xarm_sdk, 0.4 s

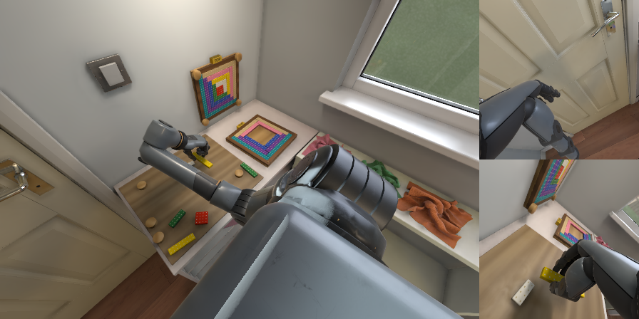R 536 -316 81, -1 1 -100, -13 -99 0, 18, tips 16 27 123, 25 60 125, 6 63 125, -13 42 57. L 495 473 235, 0 0 -100, -100 0 0, 96, tips 17 13 122, 29 -106 123, 6 -107 125, -18 -107 121. Base. Head -50 51. Camera 99 -57 640, 40 -49 -78, -77 -64 0
right.set_servo_cartesian([535.5, -315.6, 80.5, -179.7, 0.8, -7.4])
right.set_gripper_position(157)
right.move_thumb(16.2, 27.1, 123.4)
right.move_index(24.6, 59.8, 125.1)
right.move_middle(5.6, 63.0, 124.6)
right.move_ring(-13.5, 42.2, 56.9)
left.set_servo_cartesian([495.1, 472.6, 235.4, 180.0, -0.1, -90.0])
left.set_gripper_position(850)
left.move_thumb(16.8, 12.6, 122.0)
left.move_index(29.1, -106.0, 123.5)
left.move_middle(5.6, -106.9, 124.6)
left.move_ring(-18.0, -107.0, 121.0)
base.move(0.0, 0.0, 0.0)
head.move(-50.3, 50.9)

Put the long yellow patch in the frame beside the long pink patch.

right.set_servo_cartesian([504.2, -407.8, 80.3, -180.2, 0.6, -8.9])
right.set_gripper_position(28)
right.move_thumb(18.3, 38.4, 121.1)
right.move_index(23.6, 52.9, 123.0)
right.move_middle(5.6, 59.4, 122.9)
right.move_ring(-13.4, 42.8, 56.4)
left.set_servo_cartesian([494.8, 471.7, 235.8, 180.0, 0.0, -90.0])
head.move(-50.2, 50.9)
